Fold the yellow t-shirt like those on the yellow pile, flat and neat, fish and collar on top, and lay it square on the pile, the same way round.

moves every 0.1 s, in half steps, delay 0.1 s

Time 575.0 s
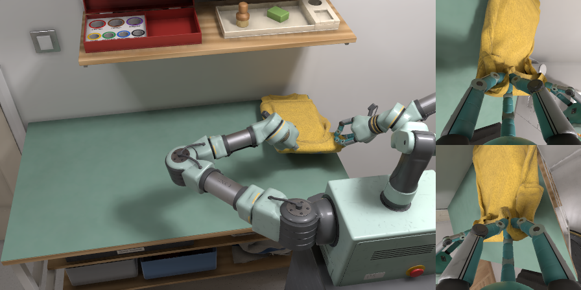C545 R604765528449574544546566441003t500493647i509507648m491504648e691681494 L561764522538574556533433566001t500507648i509494648m493495649e475733463

R504546475493498497500e520568523 L503546473
R504546477493498497500 L502544477494504501500
R504544479 L502544479494504501500
R503542483496498499500 L503544481
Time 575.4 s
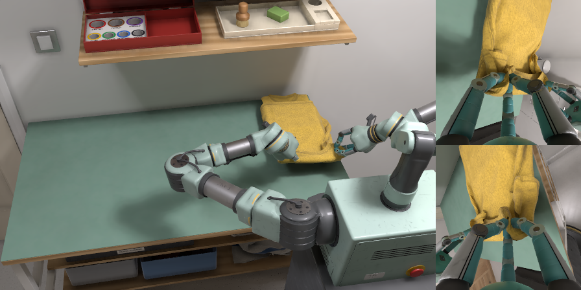C545 R604774523450577540548563439003t500493647i509507648m491504648e694692498 L562773517539576552535435568001t500507648i509494648m493495649e474738461

R503540483 L501542484496504501500
R504538487496498499500 L501540486
R504538487 L501538486496502501500
R502538489 L502538487
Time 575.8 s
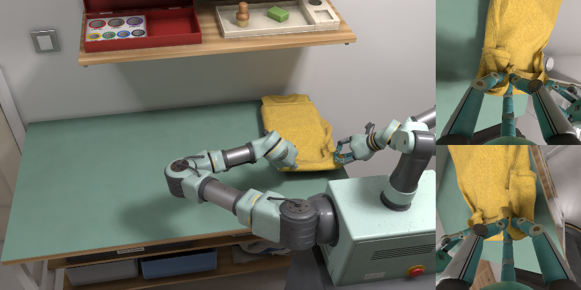C545 R605781520450578537549561438003t500493647i509507648m491504648e694699500 L562780514540577549537437569001t500507648i509494648m493495649e474742459

R502536489498500498500 L502538487496502501500
R503534491 L500536490
R503532493 L501532492
R501530494498498500500 L501530494
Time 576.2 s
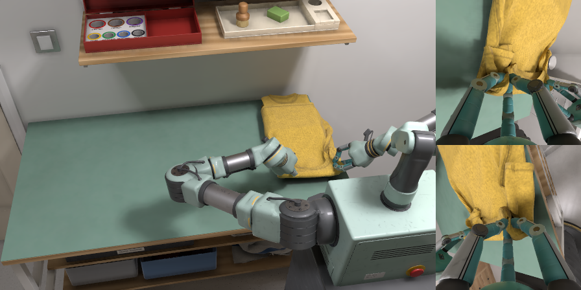C545 R605788519451579536550560437003t500493647i509507648m491504648e694704502 L562787512540578547537439570001t500507648i509494648m493495649e474746457

R501528494 L501528494498502500500
R501524496 L501526494
R501522496 L499522496
R502514498 L499516496
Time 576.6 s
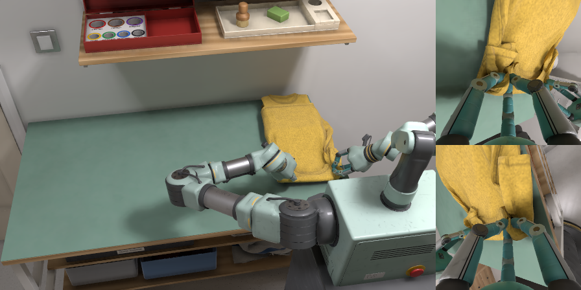C545 R605793518450580534551559437003t500493647i509507648m491504648e694709503 L562792511541579547538439570001t500507648i509494648m493495649e474749456

hold
R502502500 L500502498
hold
hold
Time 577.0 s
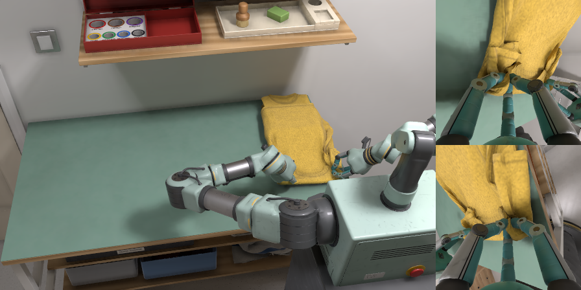C545 R605795517450579534551559437003t500493647i509507648m491504648e694711503 L562794511541579547538439570001t500507648i509494648m493495649e474750456

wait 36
R501498496500500498500 L501500496
R501498494498500498500 L501500492498502500500
R502498487e500504500 L501500486
R503498483496500499500e508506499 L503500483496502503500
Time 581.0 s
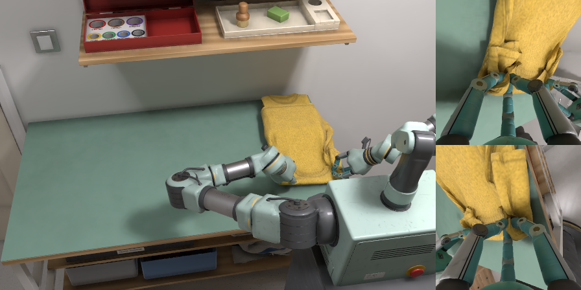C545 R605795517451580534551558437003t500493647i509507648m491504648e694711503 L562795511541579546538439570001t500507648i509494648m493495649e474750456

R504500479496498499500e508516497 L504502479496502503500
R504500479496498499500e508508499 L504502477494504503500
R504502477496498499500e504506499 L504502475
R502500475496498499500e498504500 L504502475494504501500
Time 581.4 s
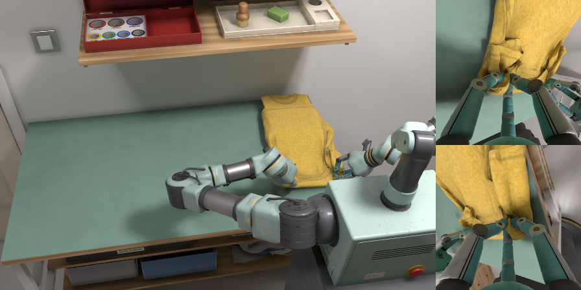C545 R606796514451581531552556436003t500493647i509507648m491504648e695713503 L563795507541580544540442571001t500507648i509494648m493495649e474750456

R502500475493498497500 L504504477
R502498475 L504502477494504501500
R504498479496498499500 L504502477
R504500479496498499500 L504502479496504501500
